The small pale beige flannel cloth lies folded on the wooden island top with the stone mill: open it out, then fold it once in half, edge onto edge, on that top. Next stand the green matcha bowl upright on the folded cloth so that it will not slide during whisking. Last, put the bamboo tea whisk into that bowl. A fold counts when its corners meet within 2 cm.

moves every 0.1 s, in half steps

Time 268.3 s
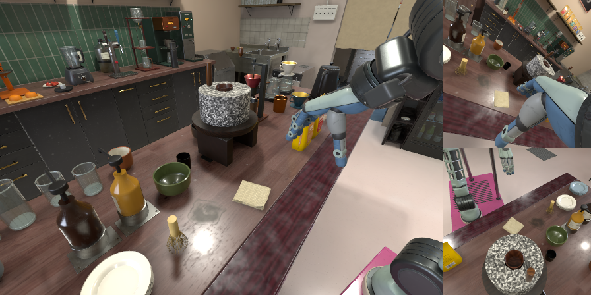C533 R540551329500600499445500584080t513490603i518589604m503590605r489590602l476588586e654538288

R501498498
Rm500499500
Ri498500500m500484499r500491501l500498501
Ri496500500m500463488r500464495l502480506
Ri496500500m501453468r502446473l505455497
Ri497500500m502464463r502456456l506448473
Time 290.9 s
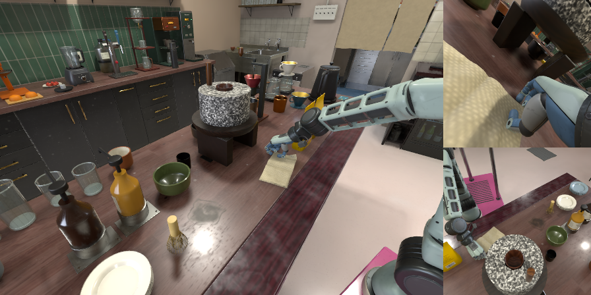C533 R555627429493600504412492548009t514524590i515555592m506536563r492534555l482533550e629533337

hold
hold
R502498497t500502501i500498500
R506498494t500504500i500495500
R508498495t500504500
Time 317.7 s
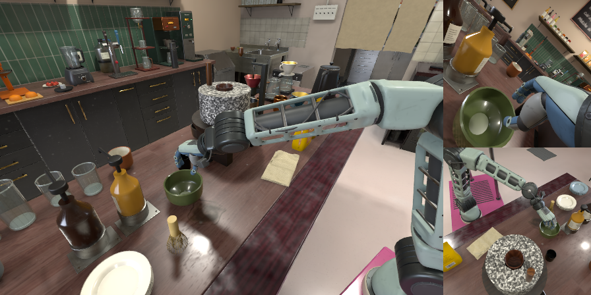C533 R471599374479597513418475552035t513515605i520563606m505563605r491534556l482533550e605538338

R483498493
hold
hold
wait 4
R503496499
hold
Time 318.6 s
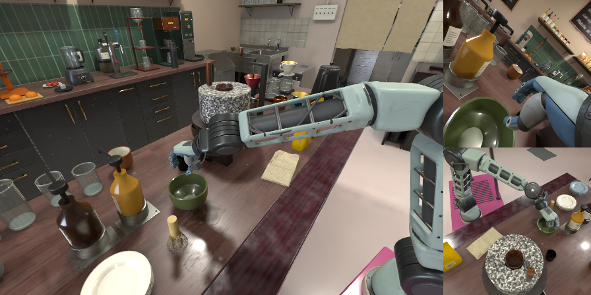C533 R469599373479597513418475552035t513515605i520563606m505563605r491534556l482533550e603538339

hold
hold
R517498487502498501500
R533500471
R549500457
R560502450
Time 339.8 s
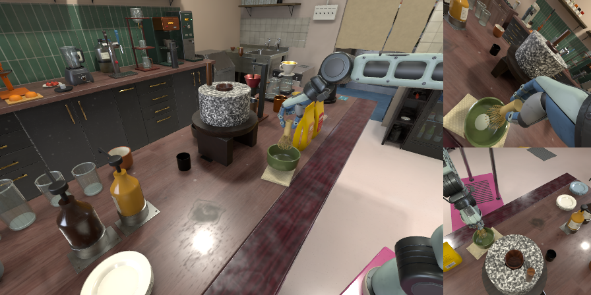C533 R556580410500600500415501553015t513524605i520552605m505551605r492536547l481535543e650532321

hold
R499498497
hold
R499500497
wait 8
R499512497t502511497i499493498m500498500
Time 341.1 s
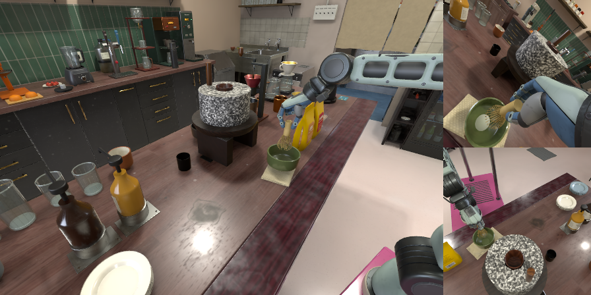C533 R555581409500600500415500553015t513524605i520552605m505551605r492536547l481535543e650532321

R499528497
R499540497
R501544498502500501500
R502546497e506500506
R500546496
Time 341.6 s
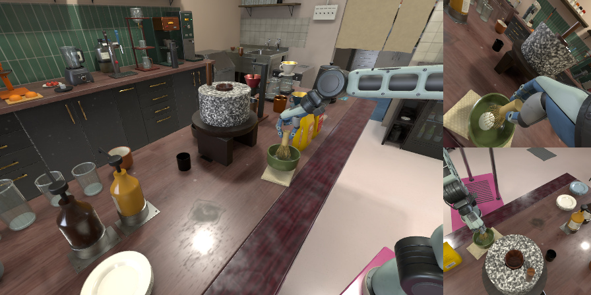C533 R555591409500600500415500553015t513524605i520553605m506552605r492536547l481535543e650532322

R500538496
R499526497
R501514498
hold
R501498498
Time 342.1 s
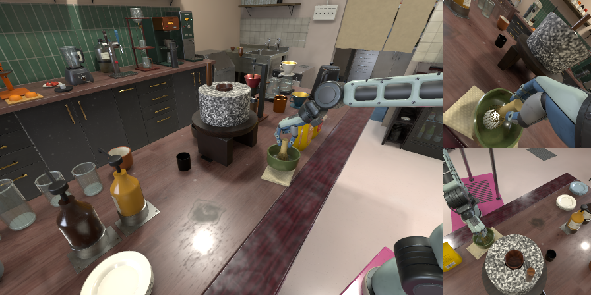C533 R555598409500600500415500553015t513524605i520553605m506552605r492536547l481535543e650532322

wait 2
R501500498
R499504497
R499506497
R501506498
R501504498
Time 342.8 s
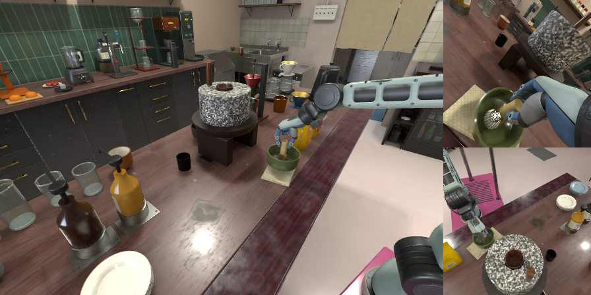C533 R555600409500600500415500553015t513524605i520553605m506552605r492536547l481535543e650532323

R501504498
R501504498
R501504498
R498504499t500510497m500497498
R498504499
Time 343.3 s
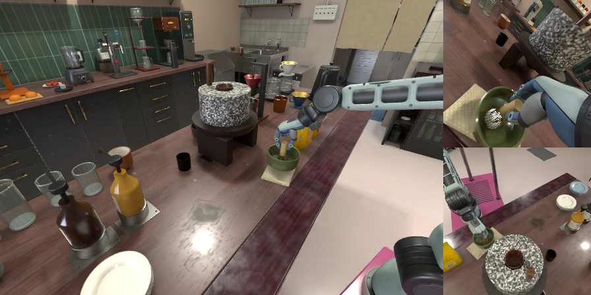C533 R555601409500600500415500553015t513524605i520553605m506552605r492536547l481535543e649532323

R501498498
Rt502512497
hold
Rm499496499
hold
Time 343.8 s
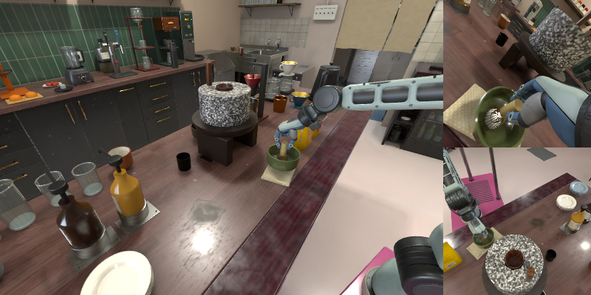C533 R555601409500600500415500553015t513524604i520552605m505552605r492536547l481535543e649532323

hold
Rt501511497m500497499
R501496498t501505499i499497499m500499499
R501494498t500499500i500501500m500501500
R499492497t500498500i500502500m500502500
R499482497t500497500i500503500m500503500
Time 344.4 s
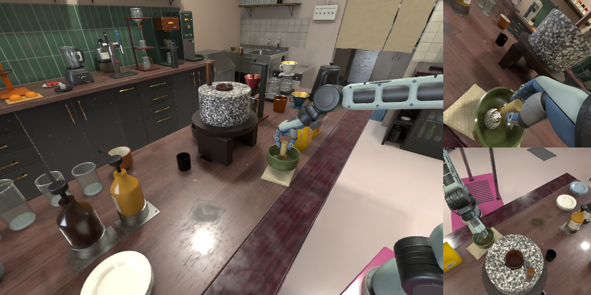C533 R555601409500600500415500553018t512522605i520554605m505553605r492536547l481535543e649532323

R501468498t500496500i500504500m500504500
R503446499t500491500i500509500m500510500r500499501l500500501
R502428497500502500500t500490500i500512500m500513500r500498505l500498504
R512424488499508502500i500509500r500499504l501497504
R521428480499516502500r500498504l500499503
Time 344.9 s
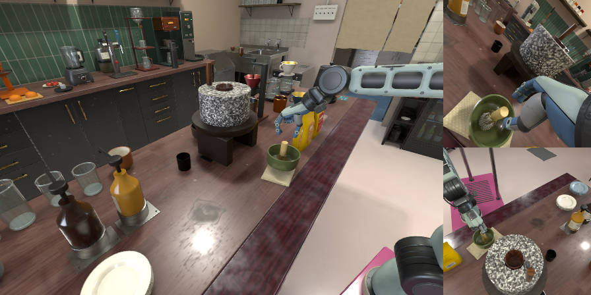C533 R556586408500600500417500555041t512512605i520566605m505566605r492535550l482534546e652532321

R529438475500524500500r500499505l500500501
R530454473500526500500l500500501
R526468476500520500500l501499503
R517478482500514500500l500500501
R508488491l500500501
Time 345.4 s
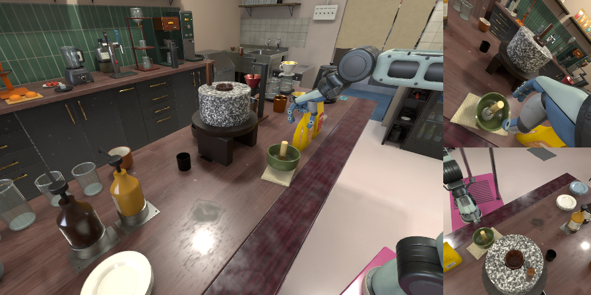C533 R562575403499600500428499569044t512511605i520567605m505568605r492534555l482533548e659534313

Rl500500501
hold
hold
hold
hold
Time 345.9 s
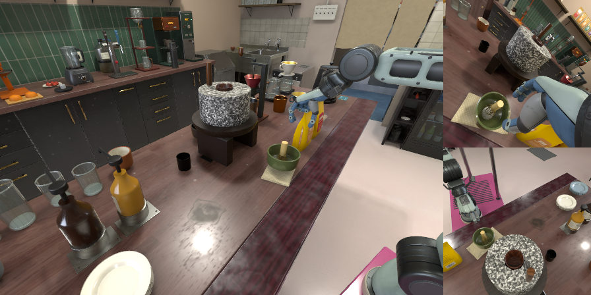C533 R563574402499600500429500570044t512511605i520567605m505568605r492534555l482533550e659534313

hold
hold
hold
hold
hold
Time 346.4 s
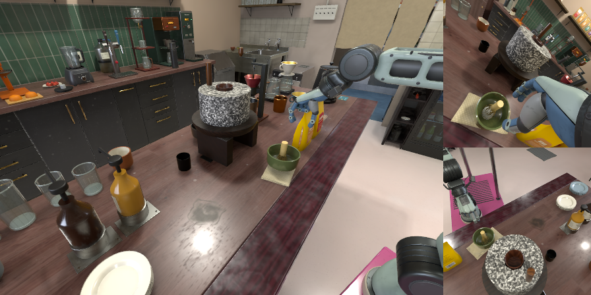C533 R563574402499600500429500570044t512511605i520567605m505568605r492534555l482533550e659534313

done
